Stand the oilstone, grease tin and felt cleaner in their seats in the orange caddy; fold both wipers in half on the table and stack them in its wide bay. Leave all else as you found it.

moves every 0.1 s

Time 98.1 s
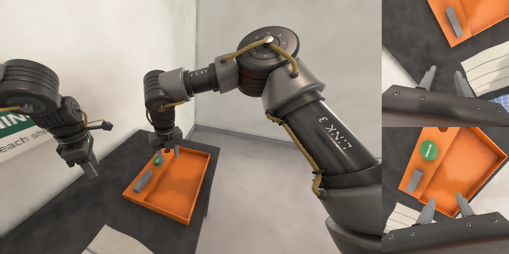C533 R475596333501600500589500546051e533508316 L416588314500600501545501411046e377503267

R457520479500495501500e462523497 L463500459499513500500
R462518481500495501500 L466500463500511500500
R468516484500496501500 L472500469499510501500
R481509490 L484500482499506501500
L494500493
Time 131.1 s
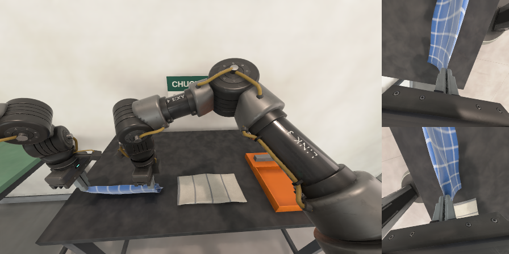C533 R463605315500600500497500600002e522520317 L404605313500600500504500400002e366520268

R502446515e509459482 L503446513e519460492
R506448517500499500500e510458479 L507447512e523461494
R514455522500496500500e514465484 L516454510500496500500e524468499
R521466526500491500500e519476492 L525466507500491500500e525475503
R529479532500486500500 L533481506500486500500e527479507
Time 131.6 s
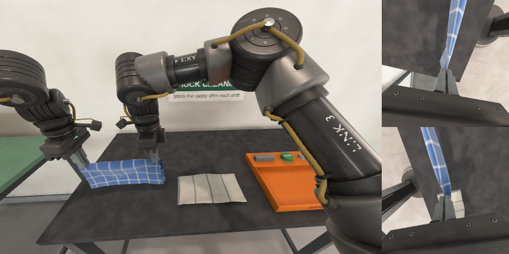C533 R469583325500600500488500599002e529502310 L412583318500600500511500401002e377503266

R534491535500483500500 L538492504500483500500e525487512
R539498537500481500500 L545498502500481500500e524494517
R541499537500481500500 L549499501500481500500e525497520
R540500536500481500500 L553500501500481499500e530498522
R538500535501481500500e522501507 L556500501500481499500
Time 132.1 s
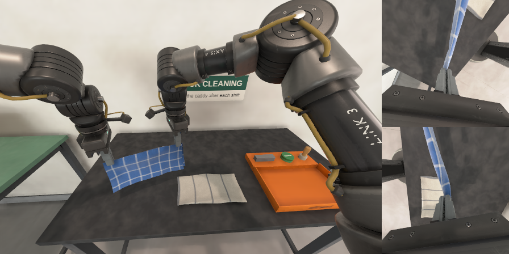C533 R488582343500600499458501591002e543499313 L435582318500600500543500409002e390498274

R536500535501480500500 L555500502500481499500
R535500536501480500500 L554500502500480500500
R533500534500481499500 L554500503500481500500
R531499532500482499500 L556500504500482500500
R530499530501483500500e509507507 L556500504500483499500e544502517
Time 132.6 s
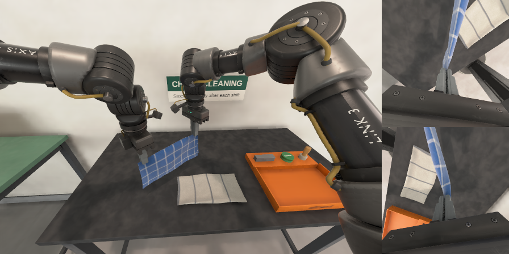C533 R505582360500600499430501572002e550500315 L463582320499600500569500428002e410499285

R529499528501484500500e510509508 L554500504500484499500e544502513
R526501525500486500500 L548499505500485499500
R521500521500488500500 L539500504500487500500
R511500512500492500500 L523500502
hold
